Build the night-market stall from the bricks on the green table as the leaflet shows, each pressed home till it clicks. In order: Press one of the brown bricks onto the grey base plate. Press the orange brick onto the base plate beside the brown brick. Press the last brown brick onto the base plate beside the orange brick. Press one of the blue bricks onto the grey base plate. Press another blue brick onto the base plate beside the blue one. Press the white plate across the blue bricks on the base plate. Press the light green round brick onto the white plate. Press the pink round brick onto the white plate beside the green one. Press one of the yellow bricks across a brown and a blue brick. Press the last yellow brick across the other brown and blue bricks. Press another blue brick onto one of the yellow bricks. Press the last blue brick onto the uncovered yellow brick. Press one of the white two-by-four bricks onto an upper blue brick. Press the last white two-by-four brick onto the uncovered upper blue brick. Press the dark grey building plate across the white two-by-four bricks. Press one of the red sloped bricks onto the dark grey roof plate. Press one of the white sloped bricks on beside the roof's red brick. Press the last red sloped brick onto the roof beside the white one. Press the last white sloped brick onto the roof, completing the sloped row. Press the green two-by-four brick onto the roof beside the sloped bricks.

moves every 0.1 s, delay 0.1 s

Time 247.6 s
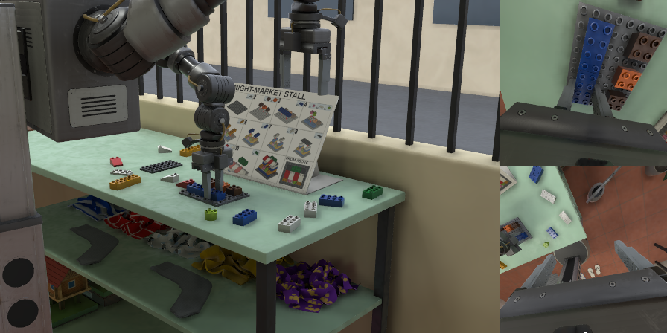C516 R530549579500600500558500419110e527470518 L476634655500600500571500570034e442535696

hold
L500494500
L500484500
L494476504500499500500e497479508
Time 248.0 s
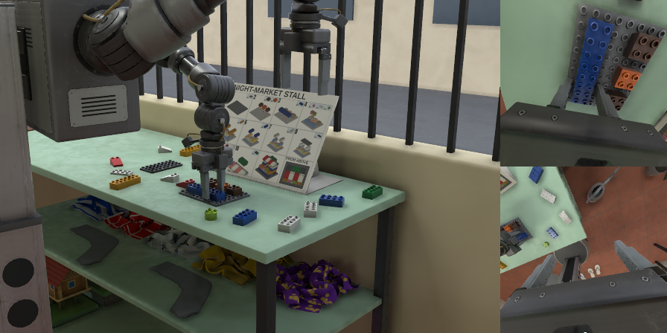C516 R530549579500600500558500419110e527470518 L476632655500600500571500570044e442533696

L485474512500497500500e488478517
L474478523500495500500e476484527
L463485533500492500500e465489534
L456493539500491500500e457492537
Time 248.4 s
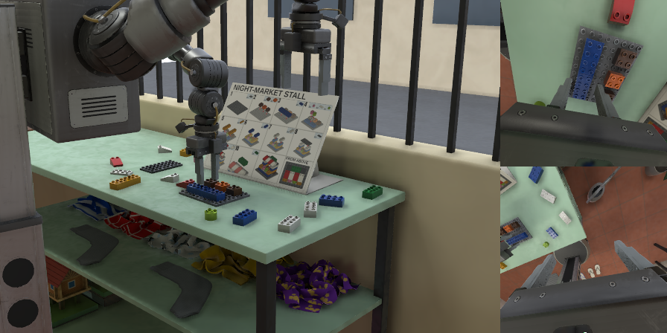C516 R530549579500600500558500419110e526470518 L471623660500600500568499573044e437527702

L453497540500491501500
L453500539499491501500
L454501538500490500500
L454501539500490500500
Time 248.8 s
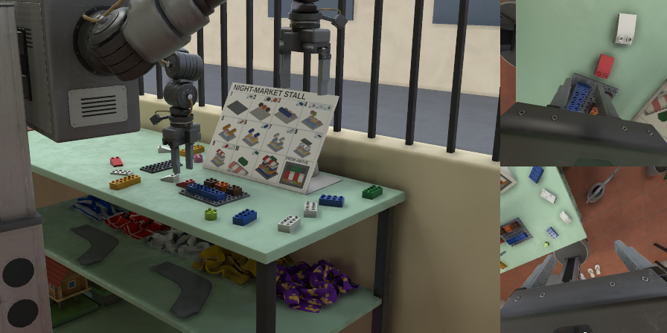C516 R530549579500600500558500419110e526470518 L451621677500600500558500582044e416524718

L454500540500491501500e441495522
L455500540500491501500e441494517
L455501539500491500500e437496513
L455501538500491500500
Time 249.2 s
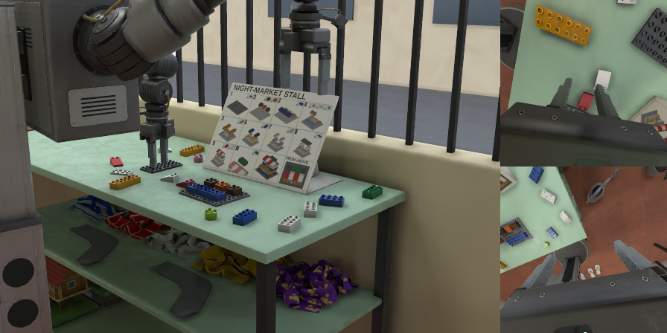C516 R530549579500600500558500419110e526470518 L432621694500600500546500589044e391523727

L454501539500491500500
L455502539500490500500
L458505537501491500500
L465508530501493501500
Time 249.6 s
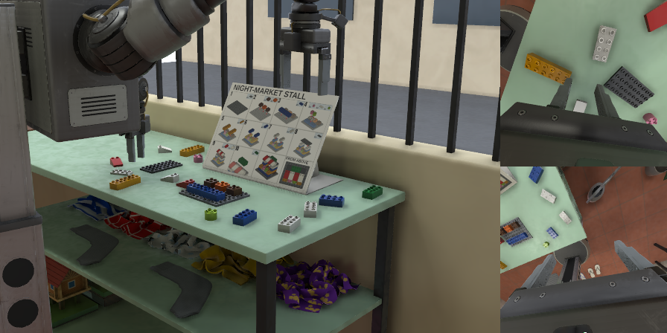C516 R530549579500600500558500419110e527470518 L413622710501600499533500594044e363523729

L477511519500496501500
L489510510500498500500
hold
hold
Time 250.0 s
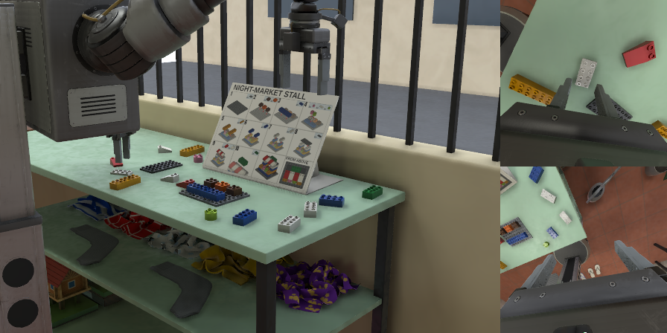C516 R530549579500600500558500419110e527470518 L402626719500600500526500596044e351524728

hold
hold
L500500500
L500501500
L498506501500502500500
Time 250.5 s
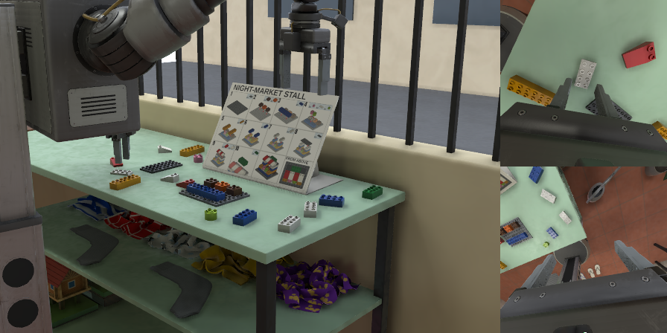C516 R530549579500600500558500419110e527470518 L402626719500600500526500597044e351524728

L496511501500504500500
L496515501500504500500
L497515501500503500500e504502501
L498513501500502500500e504502501
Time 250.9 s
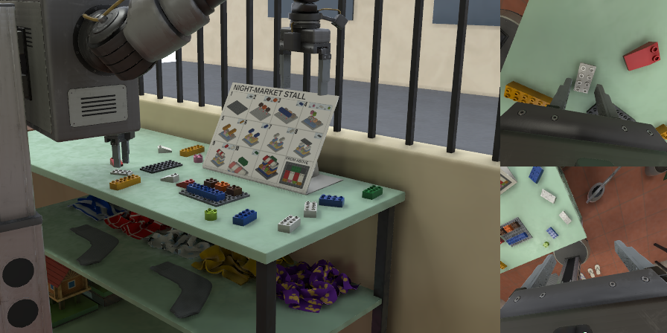C516 R530549579500600500558500419110e527470518 L401630720500600500530500595044e351526727

L500511500
L500509500
L500507500
hold
